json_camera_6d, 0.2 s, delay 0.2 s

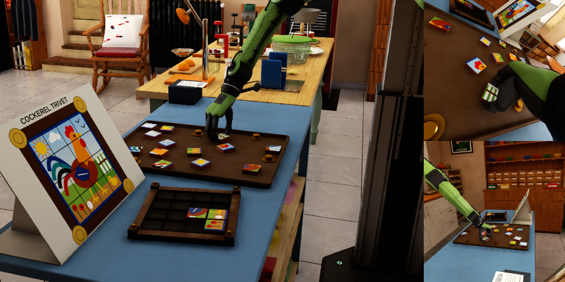R 28 -18 1621, 0 93 37, -71 26 -65, 42, tips 15 16 125, 24 73 126, 6 73 126, -10 40 66. Base. Camera 605, 1 -93 -37
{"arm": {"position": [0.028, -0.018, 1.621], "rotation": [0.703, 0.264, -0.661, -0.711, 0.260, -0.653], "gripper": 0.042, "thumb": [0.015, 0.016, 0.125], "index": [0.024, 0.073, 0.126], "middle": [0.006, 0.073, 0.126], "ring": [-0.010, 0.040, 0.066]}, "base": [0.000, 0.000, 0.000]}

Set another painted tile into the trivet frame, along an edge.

{"arm": {"position": [0.028, -0.030, 1.616], "rotation": [0.706, 0.254, -0.661, -0.708, 0.288, -0.645], "gripper": 0.025, "thumb": [0.016, 0.030, 0.123], "index": [0.024, 0.067, 0.125], "middle": [0.006, 0.069, 0.124], "ring": [-0.010, 0.040, 0.063]}, "base": [0.000, 0.000, 0.000]}
